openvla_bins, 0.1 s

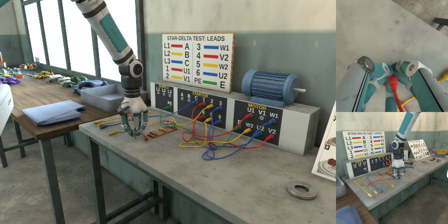R -131 82 972, 1 95 31, -31 -29 91, 8, tips 0 -9 141, 9 -3 145, 8 9 143, -10 10 144, -10 -4 145. Camera 403, -1 -95 -31

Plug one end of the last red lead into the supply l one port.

127 123 127 128 128 128 8 128 128 128 128 128 128 128 128 128 128 128 128 127 128 128
